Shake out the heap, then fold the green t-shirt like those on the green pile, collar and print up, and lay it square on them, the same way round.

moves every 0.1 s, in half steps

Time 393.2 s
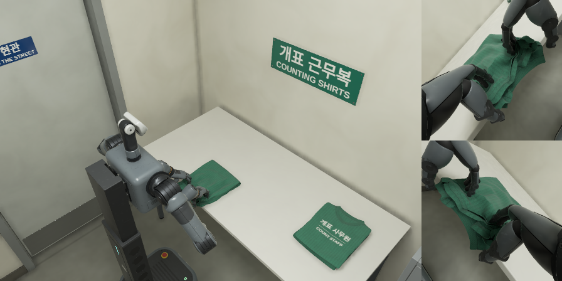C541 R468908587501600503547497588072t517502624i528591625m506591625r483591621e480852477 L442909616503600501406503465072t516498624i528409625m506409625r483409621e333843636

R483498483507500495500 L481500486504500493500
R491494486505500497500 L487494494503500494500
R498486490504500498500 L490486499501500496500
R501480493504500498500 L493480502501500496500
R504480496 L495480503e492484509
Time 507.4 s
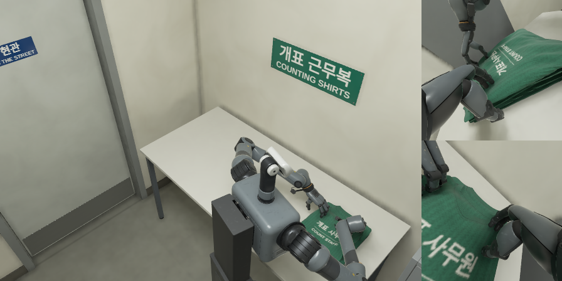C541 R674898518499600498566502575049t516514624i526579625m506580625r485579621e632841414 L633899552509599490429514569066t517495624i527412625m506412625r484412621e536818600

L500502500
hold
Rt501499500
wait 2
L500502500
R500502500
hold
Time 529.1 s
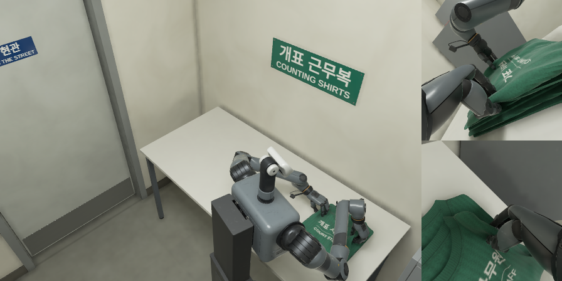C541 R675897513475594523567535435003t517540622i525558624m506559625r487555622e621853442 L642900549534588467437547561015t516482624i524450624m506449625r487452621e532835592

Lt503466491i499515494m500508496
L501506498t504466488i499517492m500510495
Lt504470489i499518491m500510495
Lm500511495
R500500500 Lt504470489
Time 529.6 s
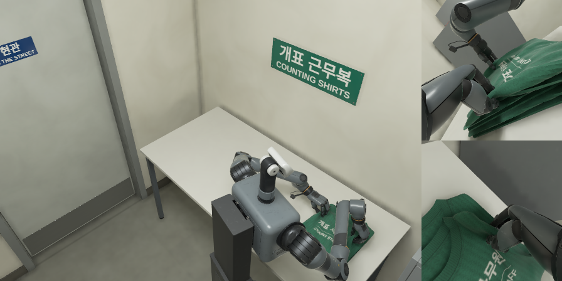C541 R675897513475594523567535435003t517540622i525558624m506559625r487555622e621853442 L642900548534588467437548561003t516471623i524452624m506451625r487451621e532835592

hold
Lt504470488
Lt504470488
L497504501
L497502503
L498498505e499492506
L498494505e501490507
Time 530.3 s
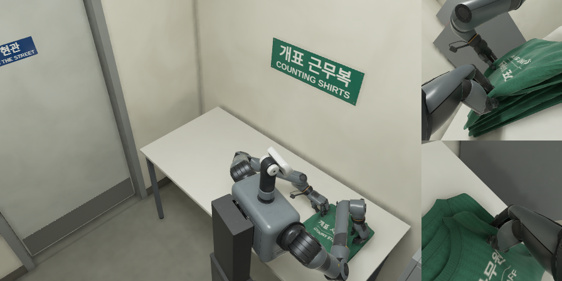C541 R675897513475594523567535435003t517540622i525558624m506559625r487555622e621853442 L642900549534588467437548561003t516470623i524451624m506451625r487451622e531835592

L499490508e498490505
L499488508e498490505
L498488505
L498488504
L500490504
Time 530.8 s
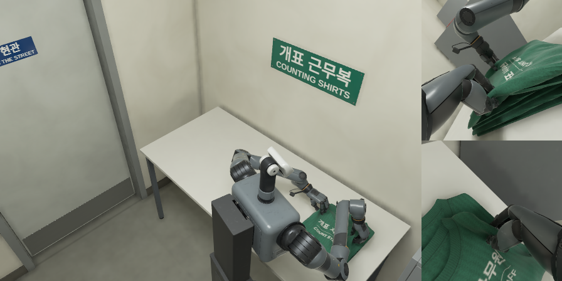C541 R675897513475594523567535435003t517540622i525558624m506559625r487555622e621853442 L641898550534588467437548561002t516470623i524451624m506451625r487451622e531832594

L500494504
hold
hold
hold
R502498501 L501498503
R505498502 L505498504
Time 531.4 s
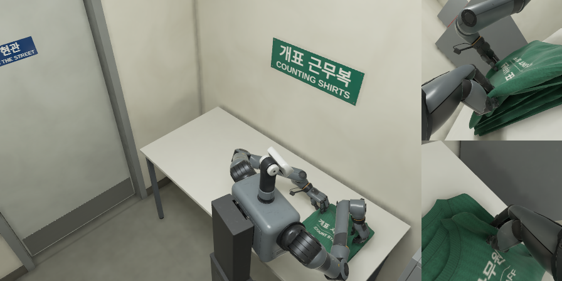C541 R675897513475594523567535435003t517540622i525558624m506559625r487555622e621853442 L642896551534588467437548561002t516470623i524451624m506451625r487451622e530832594

R508498506 L508496506
R510496507 L510496507
R514496508 L512496508
R514496508 L514498508
R514498508 L513498510
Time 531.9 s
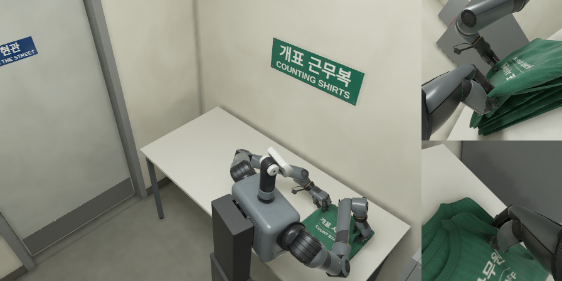C541 R678896515474594523567535435003t517540622i525558624m506559625r487555622e623852444 L645896553534588467437548561002t516470623i524451624m506451625r487451622e533832594

R516498509 L513498510
R516498509 L514498508
R514500508 L516500509
R515500507 L516502509
R513502506 L514502508
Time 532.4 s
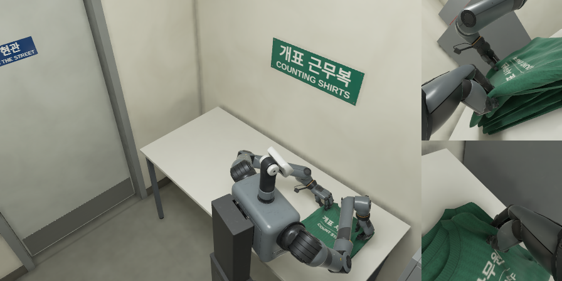C541 R682896517474594523567535434003t517540622i525558624m506559625r487555622e625849447 L649896555534588467437548561002t516470623i524451624m506451625r487451622e536834593

R510502507 L512502508
R510504507 L512502508
R509502504 L508502506
R505502502 L505502502
hold
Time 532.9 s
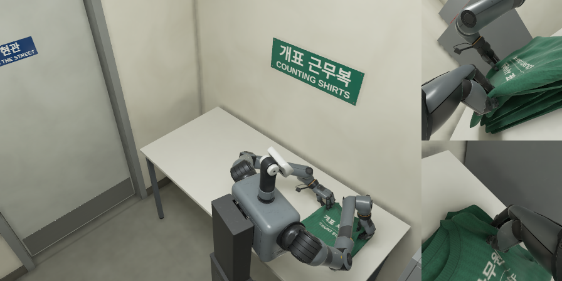C541 R685897519474594523567535434003t517540622i525558624m506559625r487555622e626848450 L651896557534588467437548561002t516470623i524451624m506451625r487451622e538835592

R500500500
hold
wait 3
R502500496 L503500499
R504500495 L503500497
R507502494 L506500496
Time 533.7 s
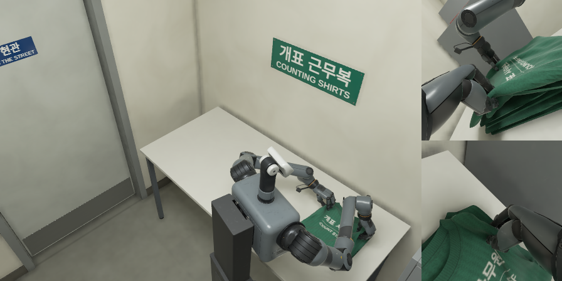C541 R685897518475594523567535435003t517540622i525558624m506559625r487555622e626848449 L651896556534588467437548561002t516470623i524451624m506451625r487451622e539835591

R508502493 L507502494
R508504493 L508504493
R508506493 L507506494
R507508494 L506508496
R504508495 L503508497
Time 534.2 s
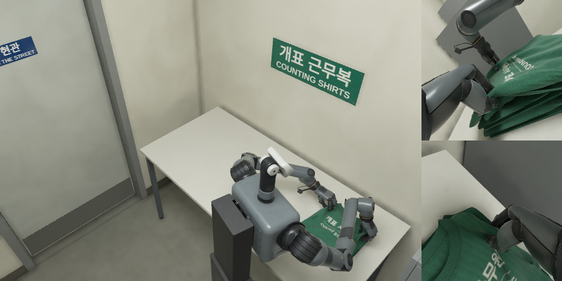C541 R687898517475594523567535434003t517540622i525558624m506559625r487555622e627848449 L653898555534588467437548561002t516470623i524451624m506451625r487451622e541836590

R503508499 L503508499
R503506499 L501508498t504471489
R503504499499498497500t502517493i499488496m500494497r500500499 L501504498504500502500t503476492i499512494m500506496r500499499
R502502496498498495500t501503499i500497499m500499499r500504499 L500500500506500505500t502485497i500499499m500498498r500495499e507478514
R502502495494500493500t500491501i500505500m500504500r499507499 L499498502511500509500t501497500i501489500m500491499r499491500e513468519
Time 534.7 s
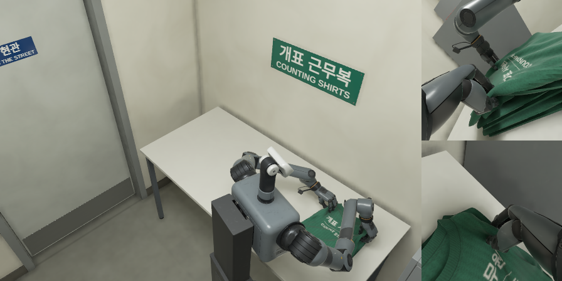C541 R687899516477595522569532435005t517538622i525559624m506560624r487557621e626848448 L653899555532590470435544562004t516468623i524447625m506447625r487448621e542835591

R504500495493500492500t500493502i500503500m500502500 L498500504512498512500t501495501i501493500r499493500
R505500498493500492500t500488501i501509500m500507500r499509500 L499500502512500512500t500502500i501489499m500489499r499491499
R503500497494500493500t500493501i500504500m500503500r500504500 L497498503510500511500t500501501i501494500m500493500r500495500
R503500497494500493500t500489500i501507500m500507500r499507500 L497498503508500510500t500507500i501492500m500491500r499492500
R502500496494500493500t500494500i500502500m500502500r500502500 L496498505507500508500t500503500i500498500m500498500r500497500
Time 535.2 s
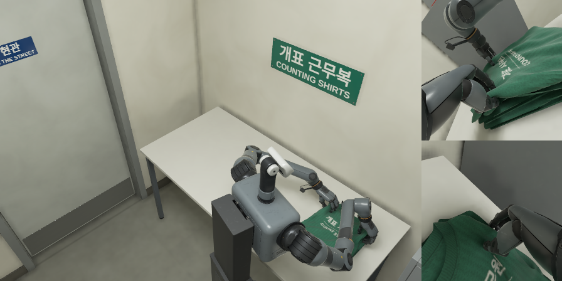C541 R689900515483597516570523433027t517524624i525568624m506567624r486567621e626848449 L652899556522595479431531566019t517470624i525435624m506434624r486436621e545827594

R503500497494500493500t500490499i501505500m500506500r499506500 L497498503507500508500t500508499i501494500m500495500r499493500
R503500497494500493500t500497500i500502500m500503500r500503500 L497498503507500508500t500503499i500499500m500499500r500498500
R503500497495500496500t500497500i501506500m500507500r499507500 L497500503506500507500t500507500i501494500m500494500r499493500
R504500495497500497500t500500501m500504500r500504500 L496500505505500504500t500503500i500497500m500498500r500497500
R504498495497500497500t500497500i501506500m500506500r499506500 L496500505505500504500t500508500i501492500m500493500r499492500
